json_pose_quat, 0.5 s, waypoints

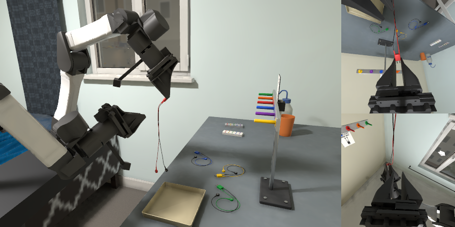R 430 198 238, 51 74 45, -81 59 -5, 20. L 503 239 302, 59 21 -78, -34 94 -1, 13. Camera 670 -456 446, -21 94 -28, 98 21 -2
{"right": {"position": [0.430, 0.198, 0.238], "rotation": [0.764, -0.259, 0.457, 0.374], "gripper": 0.020}, "left": {"position": [0.503, 0.239, 0.302], "rotation": [0.329, -0.163, 0.929, 0.054], "gripper": 0.013}}

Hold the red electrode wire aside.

{"right": {"rotation": [0.765, -0.259, 0.457, 0.373]}, "left": {"gripper": 0.011}}
